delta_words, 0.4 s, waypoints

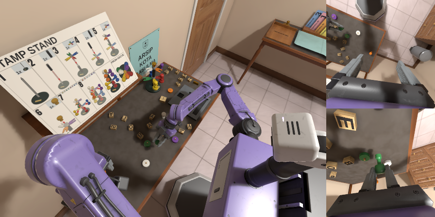R 31 819 361, -42 82 -39, 67 -1 -74, 27. L -141 477 85, 0 100 0, -41 0 -91, 94. Base. Camera 1673, 6 81 58, 100 -8 0

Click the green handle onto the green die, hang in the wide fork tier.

R left 50 down 4 away 22 tipnear 8 cw 3 tipleft 10 close 10 L right 0 B500500500
